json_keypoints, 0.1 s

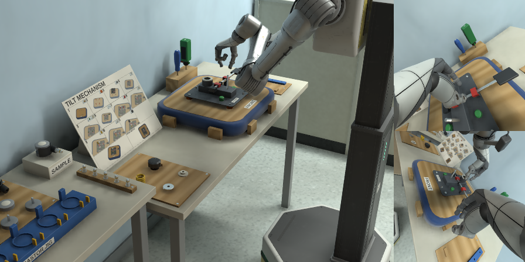R 404 -258 180, 0 1 -100, 76 65 1, 26, tips 15 29 134, 26 72 136, 7 72 135, -11 43 71. L 568 -92 190, 0 0 -100, -100 -3 0, 14, tips 15 -30 134, 16 -72 135, 7 -47 80, -11 -44 72. Base. Camera -458 1999 1116, 43 -77 -48, -87 -49 0
{"right": {"points": [403.6, -259.0, 299.7, 386.4, -272.9, 179.5, 421.4, -243.3, 179.8], "thumb": [15.1, 29.5, 134.5], "index": [25.8, 71.6, 135.6], "middle": [6.7, 71.5, 135.3], "ring": [-10.8, 43.3, 71.4]}, "left": {"points": [567.2, -91.7, 310.5, 550.9, -92.6, 190.4, 584.4, -91.4, 190.5], "thumb": [15.1, -29.7, 134.1], "index": [16.2, -71.7, 135.2], "middle": [6.9, -47.1, 80.2], "ring": [-10.7, -43.7, 71.6]}, "base": [0.0, 0.0, 0.000]}

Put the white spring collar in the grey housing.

{"right": {"points": [403.5, -258.5, 299.6, 386.1, -272.8, 179.5, 421.5, -242.8, 179.8], "thumb": [15.4, 28.9, 133.9], "index": [25.8, 71.7, 135.7], "middle": [6.7, 71.6, 135.3], "ring": [-10.7, 43.3, 71.5]}, "left": {"points": [558.6, -50.4, 329.5, 541.9, -51.0, 209.5, 575.5, -50.0, 209.5], "thumb": [14.8, -29.5, 133.6], "index": [15.8, -72.3, 135.1], "middle": [6.8, -47.0, 80.2], "ring": [-10.7, -43.7, 71.8]}, "base": [0.0, -0.1, 0.000]}
